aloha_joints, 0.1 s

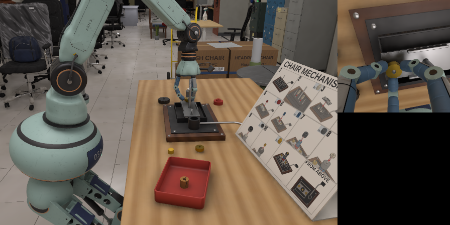R joints -29 13 111 -15 50 153, 369 181 912, 1 -11 -99, -42 -90 10, 24, tips 0 -19 146, 17 10 147, -18 9 147. Torso joints 194. Base. Camera 454 -907 1304, -14 91 -39, 99 15 0
[-0.511, 0.224, 1.939, -0.255, 0.876, 2.677, 0.17, 0.000, -0.019, 0.146, 0.017, 0.010, 0.147, -0.018, 0.009, 0.147, 0.194, 0.000, 0.000, 0.000]

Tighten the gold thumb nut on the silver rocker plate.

[-0.533, 0.227, 1.928, -0.298, 0.906, 2.231, 0.22, 0.000, -0.024, 0.146, 0.022, 0.012, 0.147, -0.021, 0.012, 0.147, 0.194, 0.000, 0.000, 0.000]
